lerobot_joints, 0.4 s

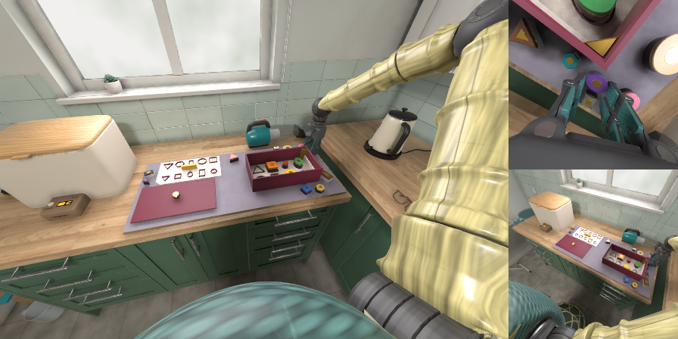R joints 143 41 0 94 -43 -50 82, 723 -567 45, 0 0 -100, 98 20 0, 36. Torso joints 637. Base. Head -20 42. Camera 129 -30 582, 69 -26 -67, -35 -94 0
{"j1.pos": 142.8, "j2.pos": 41.1, "j3.pos": 0.0, "j4.pos": 93.7, "j5.pos": -43.1, "j6.pos": -50.1, "j7.pos": 81.9, "grip.pos": 32, "t1.pos": 636.6, "forward.pos": 0.0, "left.pos": 0.0, "turn_left.pos": 0.0, "pan.pos": -20.3, "tilt.pos": 42.2}

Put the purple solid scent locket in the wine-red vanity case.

{"j1.pos": 145.5, "j2.pos": 40.4, "j3.pos": -0.5, "j4.pos": 93.7, "j5.pos": -41.9, "j6.pos": -52.4, "j7.pos": 81.1, "grip.pos": 23, "t1.pos": 636.7, "forward.pos": 0.0, "left.pos": 0.0, "turn_left.pos": 0.0, "pan.pos": -20.3, "tilt.pos": 42.2}
